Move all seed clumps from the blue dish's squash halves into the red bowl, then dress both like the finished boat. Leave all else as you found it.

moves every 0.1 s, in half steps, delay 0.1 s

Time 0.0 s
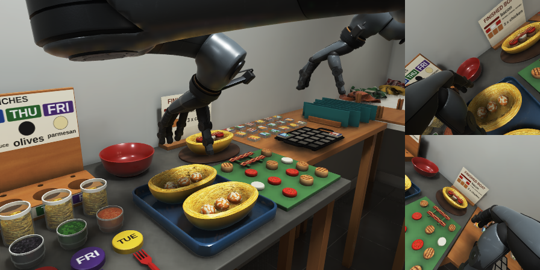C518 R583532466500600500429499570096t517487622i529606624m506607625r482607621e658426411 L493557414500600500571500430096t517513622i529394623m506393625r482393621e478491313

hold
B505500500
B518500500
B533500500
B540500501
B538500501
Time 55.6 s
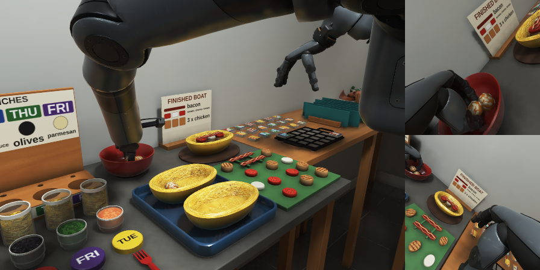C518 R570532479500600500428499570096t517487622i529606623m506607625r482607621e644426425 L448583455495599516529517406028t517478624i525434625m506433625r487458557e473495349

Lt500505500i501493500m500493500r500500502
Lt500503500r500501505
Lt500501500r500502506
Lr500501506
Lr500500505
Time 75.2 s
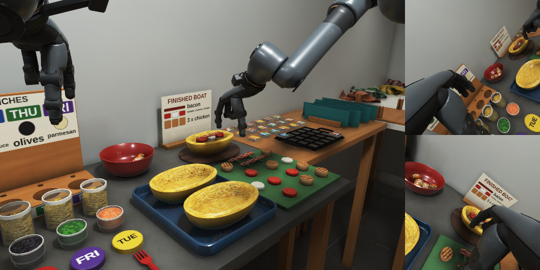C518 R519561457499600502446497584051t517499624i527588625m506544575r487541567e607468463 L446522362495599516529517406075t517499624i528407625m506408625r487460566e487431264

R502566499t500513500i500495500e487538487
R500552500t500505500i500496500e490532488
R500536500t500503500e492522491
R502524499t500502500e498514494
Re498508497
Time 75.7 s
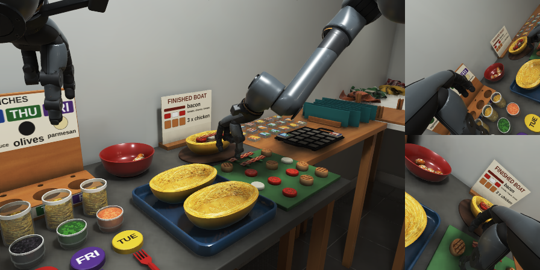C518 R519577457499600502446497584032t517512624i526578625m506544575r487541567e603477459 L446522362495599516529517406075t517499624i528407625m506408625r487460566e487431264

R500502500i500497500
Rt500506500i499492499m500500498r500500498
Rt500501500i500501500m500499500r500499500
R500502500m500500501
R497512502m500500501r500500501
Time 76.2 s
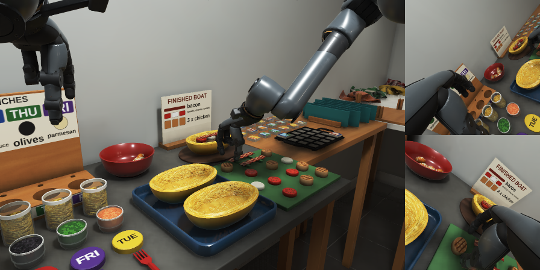C518 R519579457499600502446497584025t517517624i526572625m506544574r487540566e603478459 L446522362495599516529517406075t517499624i528407625m506408625r487460566e487431264

R494522502498500501500
R495530503
R497532502
R498524501
R499516498
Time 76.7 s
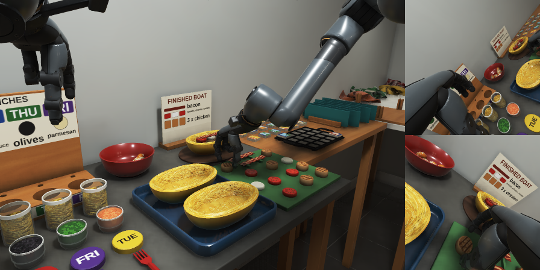C518 R518585458498600502446498584029t517515624i526577625m506544575r487540567e602483457 L446522362495599516529517406075t517499624i528407625m506408625r487460566e487431264

hold
hold
R501500502
Rt500506500i500495500
hold
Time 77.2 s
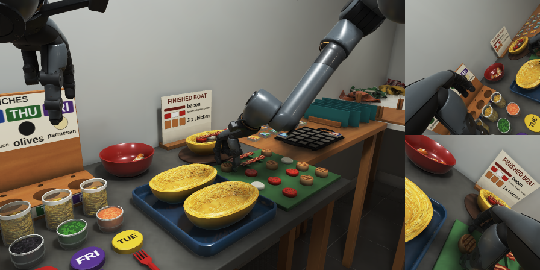C518 R518587457498600502446498584029t517515624i526577625m506544575r487540567e601484456 L446522362495599516529517406075t517499624i528407625m506408625r487460566e487431264

Ri500495500
Rt500504500i500495500
Rt500504500i500495500
Ri500494500
Rt500502499i500497499
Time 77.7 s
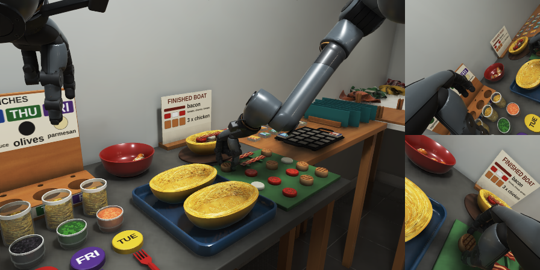C518 R518587458498600502446498584019t517522624i526570625m506544575r487540567e601484456 L446522362495599516529517406075t517499624i528407625m506408625r487460566e487431264

Rt501506499i500493498m500500497r500500497
Rt501508499
Rt501509499i500493499m500500497r500500497
Ri500492498m500500497r500500497
Rm500500497r500500497
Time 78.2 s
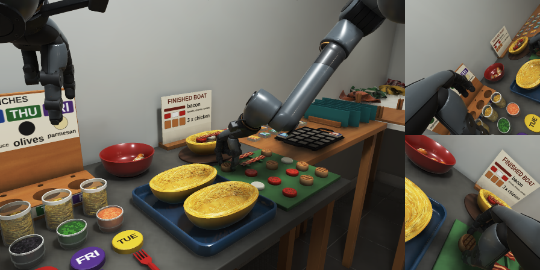C518 R518587458498600502446498584017t517523624i526569625m506544572r487540564e601484456 L446522362495599516529517406075t517499624i528407625m506408625r487460566e487431264

Rm500500497r500500497
R500492500e498490504
R500480500m500500497r500500497e501482509
R500460500e507474515
R502440499e515462519
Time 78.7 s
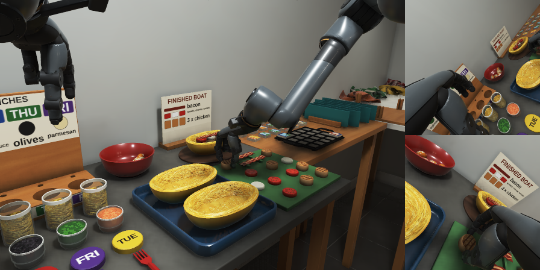C518 R518584457498600502446498584017t516523624i525568625m506544567r487540559e601482457 L446522362495599516529517406075t517499624i528407625m506408625r487460566e486431264

R492428491m500500497r500501498e509458518
R476428473e493466512
R457444454e469484500
R442470439m500501499r500502499e448504488
R436490429e436518477
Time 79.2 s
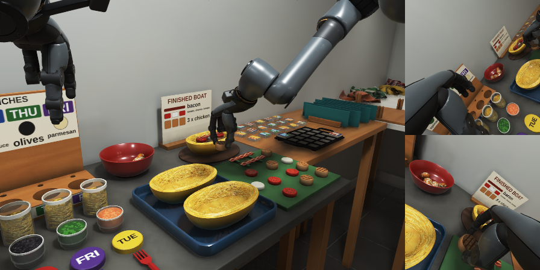C518 R513568452498600502446497584017t516523624i525568625m506544564r487541557e600474460 L446522362495599516529517406075t517499624i528407625m506408625r487460566e486431264

R433496429e434524471
R434498430e432524465
R435500428501498502500e431524459
R437500431e436520455
R442500435500500500500e439520453
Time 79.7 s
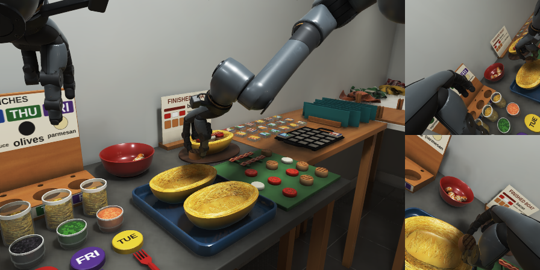C518 R494567430498600502445497583017t516523624i525568625m506545563r486543556e582480451 L446522362495599516529517406075t517499624i528407625m506408625r487460566e487431264

R447502443e449518454
R457506454e460516459 L500500500
R470510467e470512467
R485512481
R495510492
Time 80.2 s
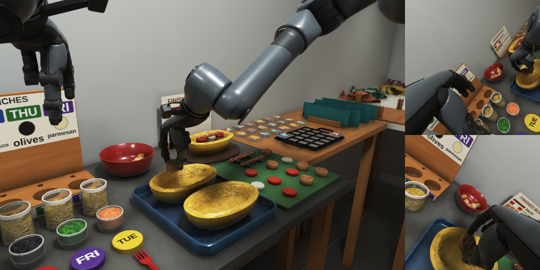C518 R482569417498600502445498584017t516523624i525568625m506545563r486543556e569484440 L446522362495599516529517406075t517499624i528407625m506408625r487460566e487431264

hold
hold
R500500500
hold
R500506500
R500514500
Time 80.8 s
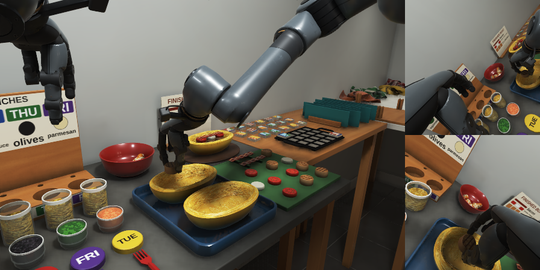C518 R481570417498600502445497584017t516523624i525568625m506545563r486543556e568485438 L446522362495599516529517406075t517499624i528407625m506408625r487460566e486431264

R500526500
R500534500503500501500
R500536500t502508498
R502532499
R500524500
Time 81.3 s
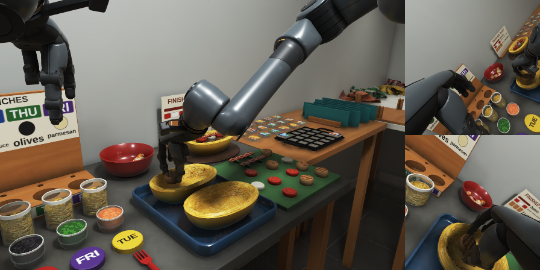C518 R481576417498600503445497584017t516523624i525568625m506545563r486543556e568489434 L446522362495599516529517406075t517499624i528407625m506408625r487460566e486431264

R500514500
R500508500t501504499i499496499
R500504500t500500501i500499500
Rt500499500i500501500
Rt500499500i500502500
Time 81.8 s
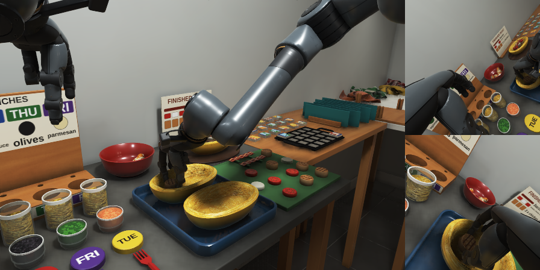C518 R481581417498600503445496584019t516522623i525569625m506545563r486543556e568491432 L446522362495599516529517406075t517499624i528407625m506408625r487460566e487431264

Rt500499500i500502500
Rt500499500
R500498500t500497500i500503500
R500496500
R500494500i500502500
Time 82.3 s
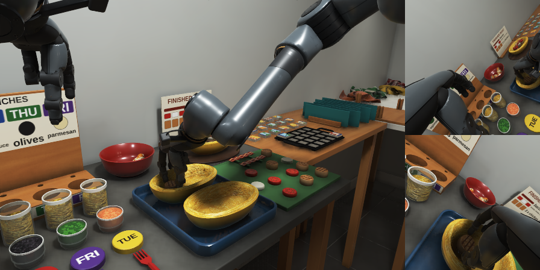C518 R481581417498600503445496584022t516520624i526571625m506545563r486543556e568491432 L446522362495599516529517406075t517499624i528407625m506408625r487460566e487431264

Re495492503
Ri500501500m500500501r500500501
Rm500499505r500499505
Rm500499506r500498506
R501492502i500501500
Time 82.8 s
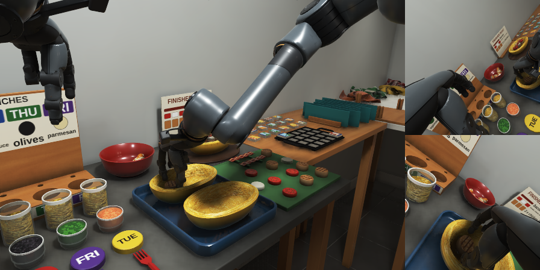C518 R481580417498600503445496584025t516518624i526573625m506545565r486543558e567490433 L446522362495599516529517406075t517499624i528407625m506408625r487460566e487431264

R501476502
R511458502t500498500i500503500m500500503r500499502
R530440507m500500504r500499503
R558444513t501498500m500500504r500499503e539468558
R586466519m500500503r500500503e556472562
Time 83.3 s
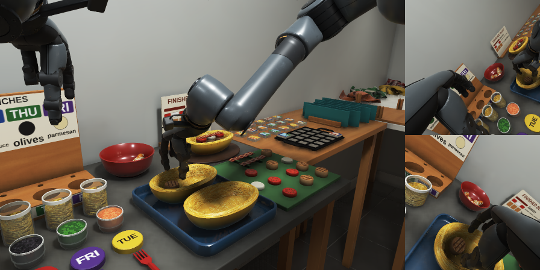C518 R484572417498600503445496584027t516517624i526576625m506544572r487540564e570487439 L446522362495599516529517406075t517499624i528407625m506408625r487460566e487431264

R604486522e570482557
R609498523499502498500e576488549
R609502523e577486543
R609504523e581484538
R607502522e583480533
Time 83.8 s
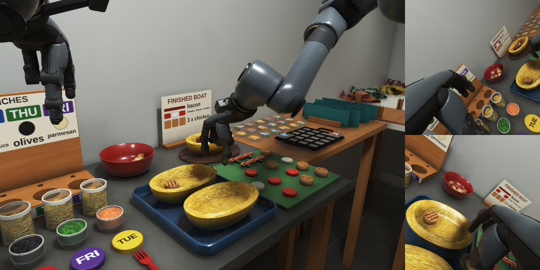C518 R511567423498600503446496584028t517516624i526577625m506544574r487540566e589481454 L446522362495599516529517406075t517499624i528407625m506408625r487460566e486431264

R607500522e584476527
R607500522e583474523
R609502523e586472516
R607502522e587470511
R607500522e589464505
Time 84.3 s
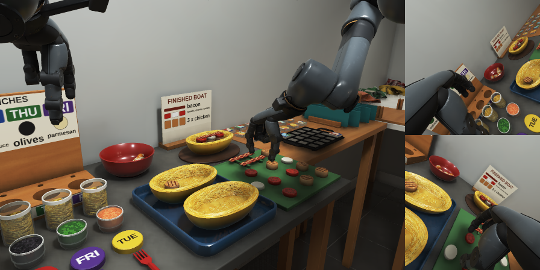C518 R540567430498600503446496584028t517516624i526577625m506544574r487540566e612474461 L446522362495599516529517406075t517499624i528407625m506408625r487460566e486431264

R604504522e584464498
R601514521e578468493
R582528517e556482491
R552542512e530506491
R526546507e515524490
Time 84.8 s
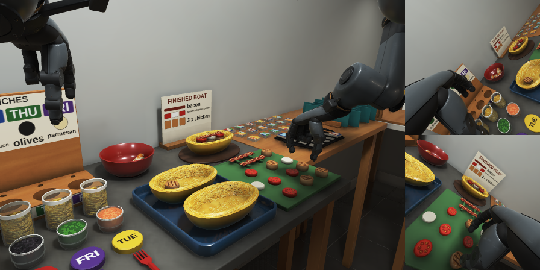C518 R566569436498600503446496584028t517516624i526577625m506544574r487540566e633466461 L446522362495599516529517406075t517499624i528407625m506408625r487460566e486431264

R508536502e506526491
R498520501e503518493
R498508501
hold
hold
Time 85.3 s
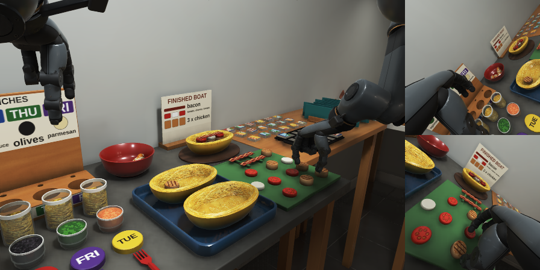C518 R570578437498600503446497584028t517516624i526577625m506544574r487540566e635471459 L446522362495599516529517406075t517499624i528407625m506408625r487460566e486431264

hold
R500514500
R500528500499500498500
R500536500
R503536501
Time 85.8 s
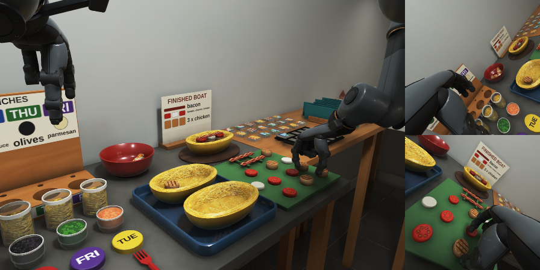C518 R571581437499600503446497584028t517516624i526577625m506544574r487540566e634473458 L446522362495599516529517406075t517499624i528407625m506408625r487460566e486431264

R503526501
R500516500
R500508500
hold
R500500500
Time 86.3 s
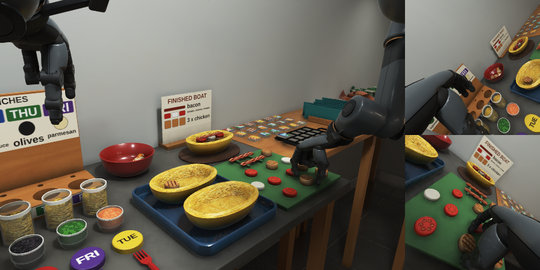C518 R571588437499600502446497584028t517516624i526577625m506544574r487540566e633478457 L446522362495599516529517406075t517499624i528407625m506408625r487460566e486431264

Rt500503500i500498500
Rt500505500i500495500
Rt500505500
Rt500504500i500495500
Rt500504500i500496500
Rt500504500i500496500
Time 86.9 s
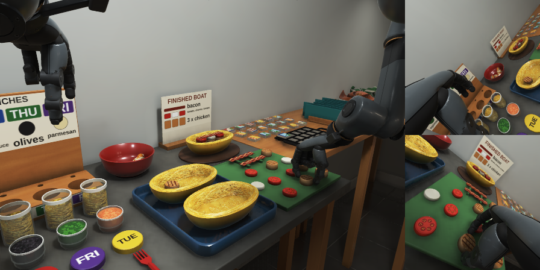C518 R571588437499600502446497584021t517521624i526572625m506544574r487540566e633478457 L446522362495599516529517406075t517499624i528407625m506408625r487460566e486431264

Rt500501500i500499500
Rt500504499i499495499m500500499r500500499
Rt501507498i500493498m500500497r500500497
hold
Rt501508499i499492499m500500497r500500497
Rm500500497r500500497
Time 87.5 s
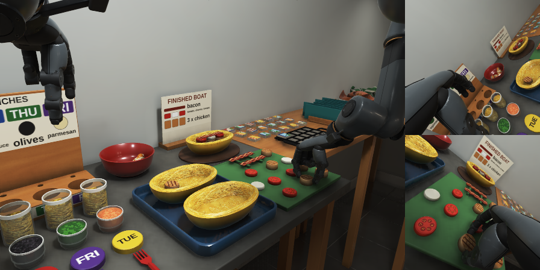C518 R571588437499600502446497584018t517522623i526569625m506544572r487540564e633478457 L446522362495599516529517406075t517499624i528407625m506408625r487460566e486431264

Rm500500497r500500497
R500498500m500500497r500500497
R500486500
R500470500i499493498m500500497r500501497e504478507
R500444500e514458510
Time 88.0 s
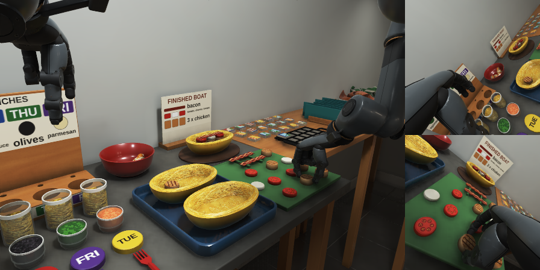C518 R571586437499600502446497584017t517523623i525569625m506544568r487540560e633477457 L446522362495599516529517406075t517499624i528407625m506408625r487460566e486431264

R494424499m500500497r500501498e521448510
R471426495e506462510
R440438491e477484512
R416462487m500501499r500501499e446510513
R400484485e428528510
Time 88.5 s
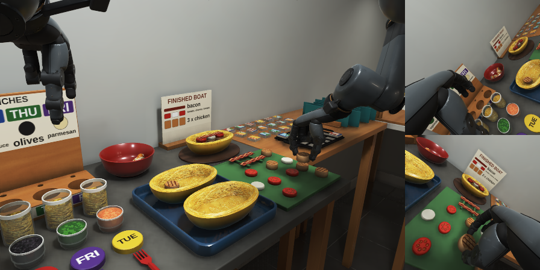C518 R564569436499600502446497584017t516523623i525569625m506544564r487542557e634468460 L446522362495599516529517406075t517499624i528407625m506408625r487460566e486431264

R396496486e419536504
R398500485e416534499
R399500484e416530494
R399500484e417528489
R399500484e421524484
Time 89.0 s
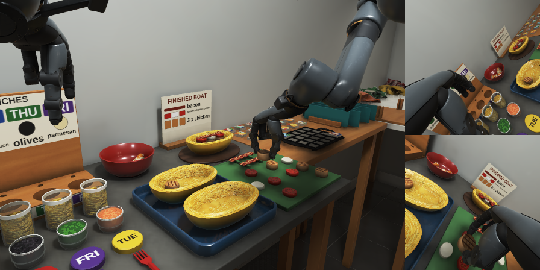C518 R537567431499600502446498584018t516523623i525569625m506545563r486543556e612476461 L446522362495599516529517406075t517499624i528407625m506408625r487460566e486431264

R397498483e421520480
R399500484e423518476
R399500484e424516470
R403500486e429514467
R409500487e434510464
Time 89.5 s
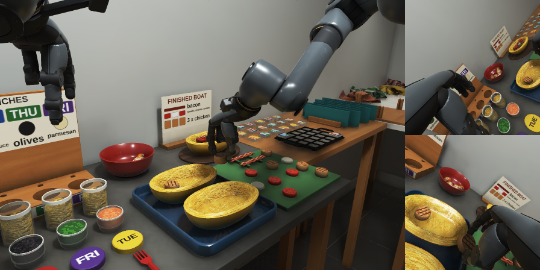C518 R509567426500600502446498584018t516523623i525569625m506545563r486543556e589482454 L446522362495599516529517406075t517499624i528407625m506408625r487460566e487431264

R426504488e447510465
R440506491e459510469
R461512494e473510477
R479512497e486506485
R493508500
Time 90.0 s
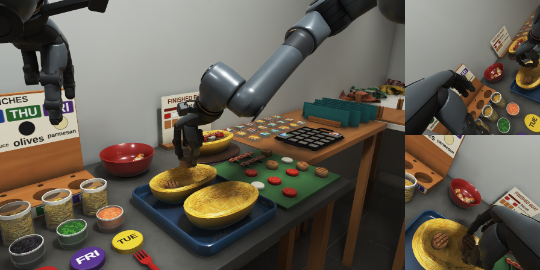C518 R489569423499600502446498584018t516523623i525569625m506545563r486543556e575485445 L446522362495599516529517406075t517499624i528407625m506408625r487460566e487431264

R500502500
hold
hold
R500512500
R500524500501498502500
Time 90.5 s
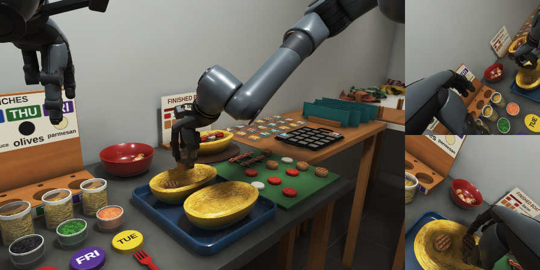C518 R489570423499600502446498584018t516523623i525569625m506545563r486543556e575485444 L446522362495599516529517406075t517499624i528407625m506408625r487460566e486431264

R503532501
R503536501
R500534500
R500526500
R502518499
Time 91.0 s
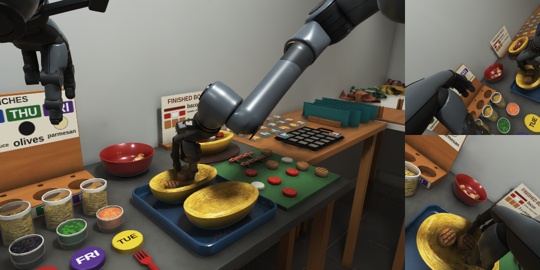C518 R489578423498600503445497584018t516523623i525569625m506545563r486543556e575490440 L446522362495599516529517406075t517499624i528407625m506408625r487460566e486431264

R503514501t502506499i500494499
Rt501502500i500498500
Rt500499500i500501500
Ri500501500
Rt499498500i500502500
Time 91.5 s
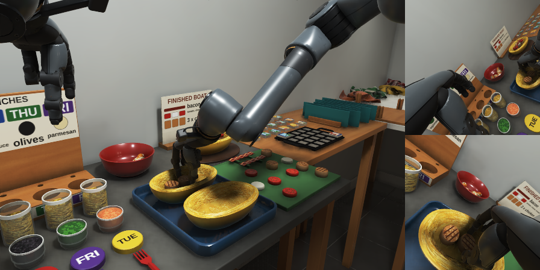C518 R489582423498600503445497584020t517521624i526570625m506545563r486543556e575492439 L446522362495599516529517406075t517499624i528407625m506408625r487460566e486431264

Rt500498500i500502500
Rt500497500i500503500
R500500500m500499503r500499503
Rt500499500m500500506r500498506e496494500
Rm500500506r500498507
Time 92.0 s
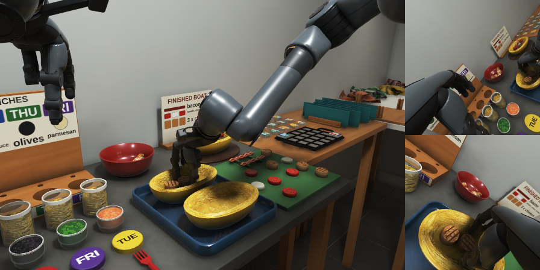C518 R489582423498600503445497584024t516518624i526574625m506544565r487542558e575492439 L446522362495599516529517406075t517499624i528407625m506408625r487460566e486431264

Rm500500506r500499506
Rm500500505r500500504
Rm500499504r500500503
hold
hold
R500486500m500500501
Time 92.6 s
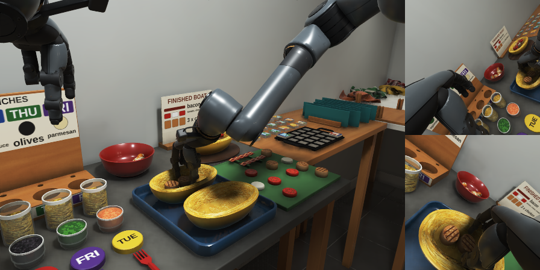C518 R489581423498600503445497584024t516518624i526574625m506544574r487540566e574491439 L446522362495599516529517406075t517499624i528407625m506408625r487460566e486431264

R501470502t500498500i500502500
R508448509t500497500i500503500
R519436519e522464543
R540448541e541460552
R561470558e560466554
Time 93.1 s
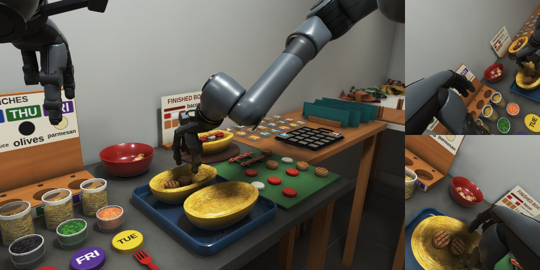C518 R491571425498600503445497584027t516516624i526576625m506544575r487540567e577486445 L446522362495599516529517406075t517499624i528407625m506408625r487460566e486431264

R573488570e572470549
R574498571e572472542
R571500571e572474535
R572500568e573472529
R572502568e574470524
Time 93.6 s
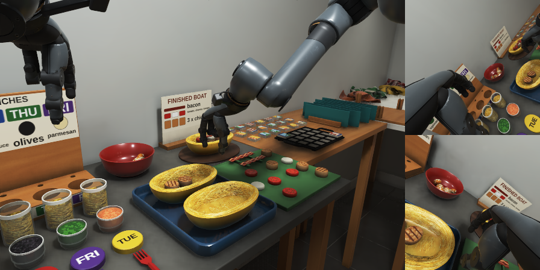C518 R509567444498600503445496584028t516516624i526577625m506544575r487540567e595477458 L446522362495599516529517406075t517499624i528407625m506408625r487460566e486431264

R573502570e571470519
R574500571e571468514
R573500570e570468510
R573500570e567470505
R571502571e562470501
